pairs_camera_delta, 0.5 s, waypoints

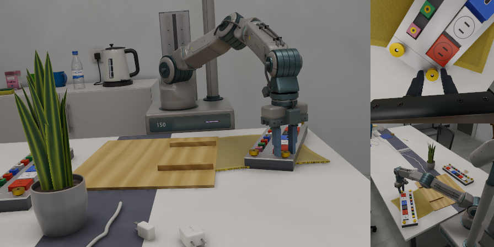R 258 69 1002, 7 97 22, 93 -14 35, 34. Base. Camera 355, -7 -97 -22

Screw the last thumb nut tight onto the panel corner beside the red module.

position x=+0 y=-9 z=-2 rotation rx=-3.4 ry=-47.6 rz=-10.7 | base forward=+0 left=+0 turn_left=-0.1
